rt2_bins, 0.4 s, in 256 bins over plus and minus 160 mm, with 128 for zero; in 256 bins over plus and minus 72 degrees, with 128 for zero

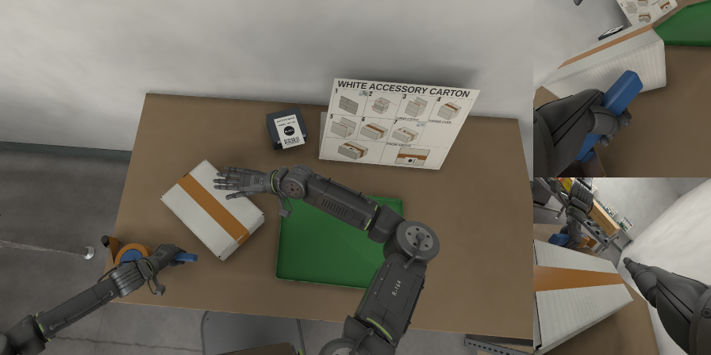R 510 -82 166, 15 28 -95, 28 91 31, 24, tips 47 87 62, 23 122 80, 4 126 89, -15 121 82, -33 104 70. L 360 147 31, -18 -22 -96, -85 53 4, 0, tips 30 -57 83, 18 -40 97, 4 -25 69, -8 -22 70, -17 -29 72. Base. Camera 237 -105 1066, 32 -5 -95, -17 -99 0

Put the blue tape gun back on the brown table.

0 128 128 128 128 128 128 177 128 128 128 128 128 128 128 128 128 128 128 128 128 128 128 128 128 122 128 128 128 255 128 128 128 128 128 128 128 128 128 128 128 128 128 128 128 128 128 128
